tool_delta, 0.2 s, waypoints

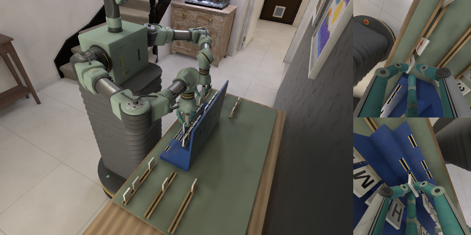R 76 647 681, 5 100 -4, -3 4 100, 2, tips 0 -8 145, 11 6 147, -6 2 145. L 187 716 1009, 5 100 -2, 85 -3 52, 19, tips 0 18 147, 16 -9 146, -15 -9 147. Base. Camera 804, 3 67 74, 100 -4 0

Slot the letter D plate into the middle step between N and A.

R501498500500500500498t500511494i482488488m515496492 L499498499499500500501i500500500m500500500 B500500500
